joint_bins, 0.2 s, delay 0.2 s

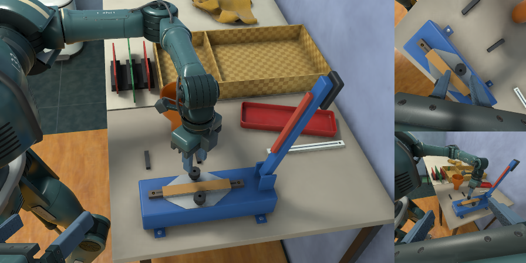R joints 18 60 31 126 -48 88 -46, 301 -243 359, 20 90 -39, 93 -5 38, 110. L joints 87 25 -82 94 -93 96 -146, 467 75 134, 0 0 -100, 56 83 0, 39. Torso joints 431. Base. Camera 517 -490 847, -6 67 -74, 99 13 4

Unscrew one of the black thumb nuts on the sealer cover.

128 128 128 128 128 128 128 255 124 128 125 128 124 124 107 89 128 128 128 128
